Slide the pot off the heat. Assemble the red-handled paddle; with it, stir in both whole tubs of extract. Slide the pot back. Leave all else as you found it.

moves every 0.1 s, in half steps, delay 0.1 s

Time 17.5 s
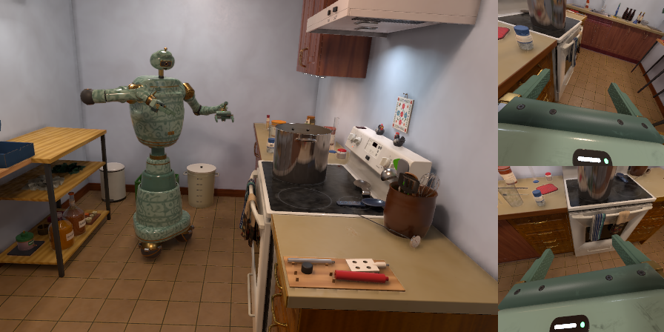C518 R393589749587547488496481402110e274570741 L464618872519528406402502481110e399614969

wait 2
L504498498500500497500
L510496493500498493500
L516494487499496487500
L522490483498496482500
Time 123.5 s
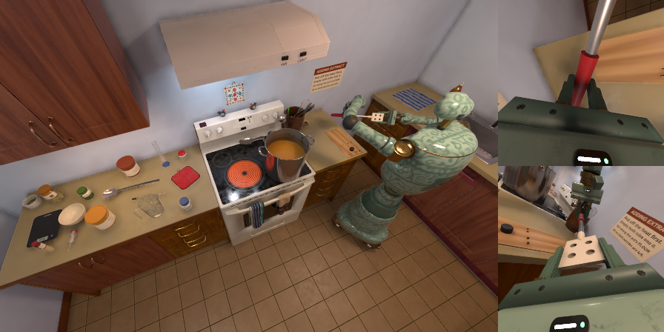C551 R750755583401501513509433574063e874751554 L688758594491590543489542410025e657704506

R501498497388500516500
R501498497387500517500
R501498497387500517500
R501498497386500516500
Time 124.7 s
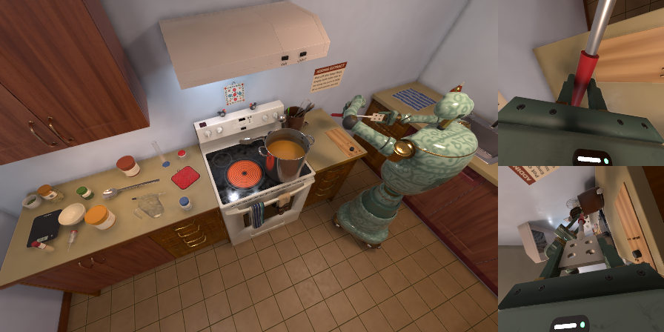C551 R750755583401501513496593463063e874745557 L688758593491590543489542410025e657704506

R499496496385498519500
R499496496385498519500
R499496496385498519500
R499496496387498517500 L500500500500500500500
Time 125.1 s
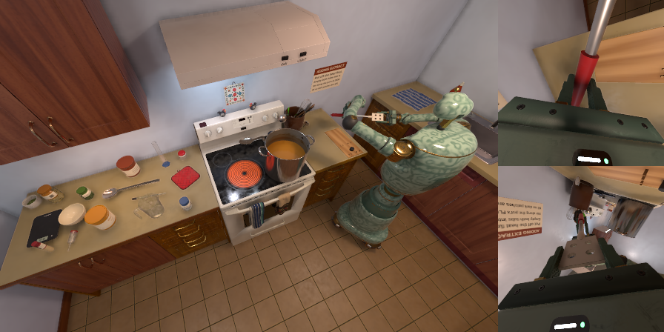C551 R750756583401501513488528405063e874739560 L688758593491590543489542410025e657704506

R499496496388500519500
R499496496386500520500e490470514
R499496496388500519500
R499496496386500520500 L499500498
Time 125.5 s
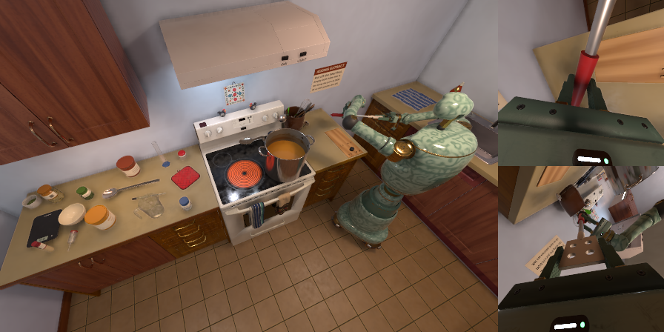C551 R750756583401502513489434425063e873732563 L688758594492590543489542410025e657704506

R499498496383500520500
R501496497386500520500e491474511
R501496497385500519500
R501496497388500519500
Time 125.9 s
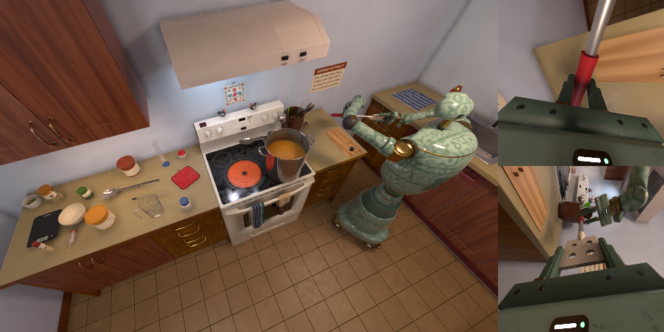C551 R750755583401501513499400505063e871727565 L688758594492590543489542410025e657704506

R501498497385500519500
R501498497394500517500
R501496497436500511500
R501496497477500505500
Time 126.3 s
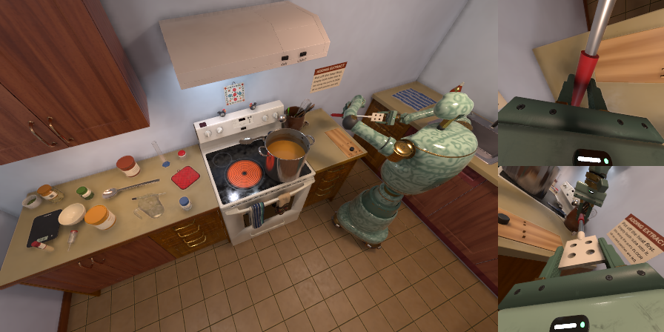C551 R750755583401501513507421561063e870724566 L688758594491590543489542410025e657704506

hold
hold
L499498498500500500515
hold
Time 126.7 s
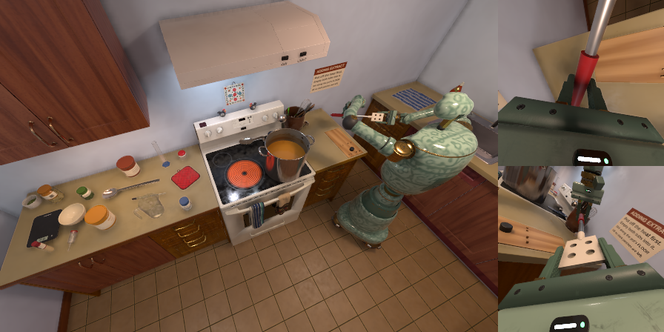C551 R750755583401501513507422563063e870724566 L687758594491590543489542410040e657704506

hold
hold
R502498499526500500500 L502500499
R502498499574498492500e503506498
R499498498605498488500
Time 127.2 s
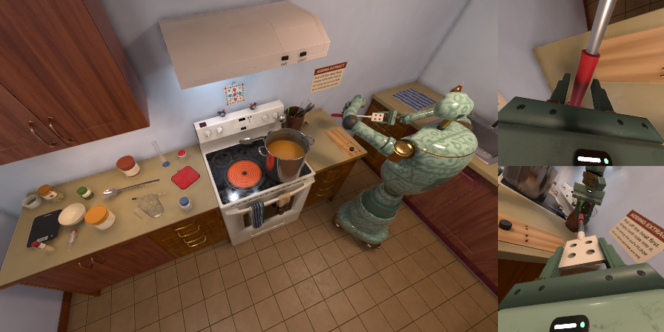C551 R750756583401501512505413549063e870725565 L687758594492590543489542410040e657704506

R499496498614500487500
R502498499617500488500e506518494
R502498499617498488500
R499498498615498486500
